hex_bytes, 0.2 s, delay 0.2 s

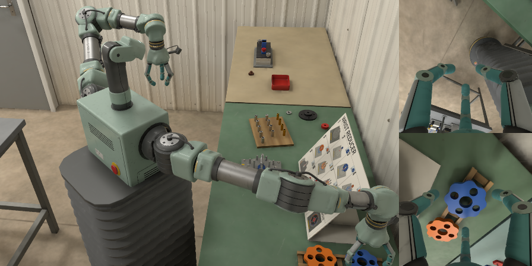R 483 1043 760, 0 100 0, -7 0 -100, 109, tips 0 -63 147, 54 31 146, -54 31 146. L -190 769 1444, 0 100 0, 82 0 -57, 45, tips 0 31 147, 27 -15 147, -27 -15 147. Base. Camera 1965, -2 59 81, 100 4 0

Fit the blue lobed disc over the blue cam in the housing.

8097FA8878008008003A1800800800800800800800800800800800800800800800AE6800800800800800800800800800800800800
